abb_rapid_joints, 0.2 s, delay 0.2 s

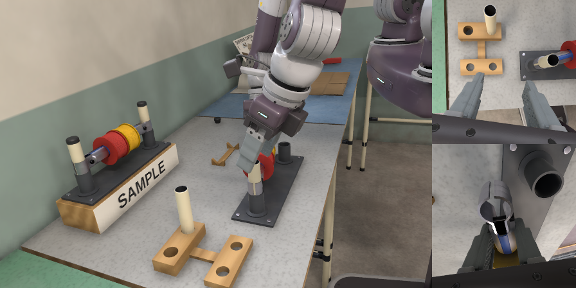R joints -18 56 4 106 -113 -20 43, 428 10 85, 0 33 -94, -100 -1 0, 32. L joints 36 32 0 129 74 23 49, 406 340 216, 39 -18 -90, -41 -91 1, 56. Torso joints 808. Base. Camera 341 853 476, 23 -88 -41, -97 -21 -10
T_ROB_R: MoveAbsJ [-18.5,56.0,3.9,105.7,-112.9,-20.2,43.0], vmax, fine, tool0;
T_ROB_R: g_MoveTo 31.9;
T_ROB_L: MoveAbsJ [36.4,32.0,-0.4,128.8,73.9,23.0,49.2], vmax, fine, tool0;
T_ROB_L: g_MoveTo 56.3;
Set_torso [808.2];
Set_base [0.0,0.0,0.0];

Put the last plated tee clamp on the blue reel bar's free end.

T_ROB_R: MoveAbsJ [-19.0,53.8,6.4,107.4,-105.6,-19.3,38.7], vmax, fine, tool0;
T_ROB_R: g_MoveTo 21.9;
T_ROB_L: MoveAbsJ [36.4,32.0,-0.4,128.8,74.0,23.0,49.1], vmax, fine, tool0;
Set_base [0.2,-0.1,0.0];
